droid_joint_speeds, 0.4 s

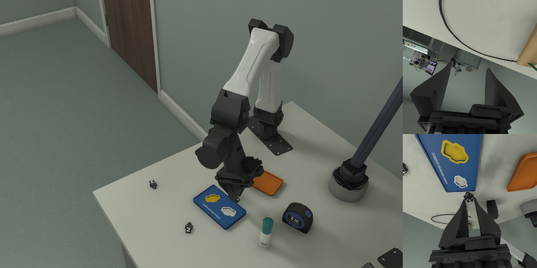R joints 32 9 108 56 63 -80, 319 -91 864, -15 45 -88, -92 -40 -5, 19. L joints -16 -50 147 33 72 1, 287 310 919, 79 -9 -61, -5 98 -21, 75. Camera 726 465 1685, -36 -65 -67, -88 48 0

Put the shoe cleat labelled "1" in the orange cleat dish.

[0.24, -1.00, 0.85, -0.30, 0.19, 1.06, 0.76, 0.00, 0.00, 0.00, 0.00, 0.00, 0.00, 0.00]
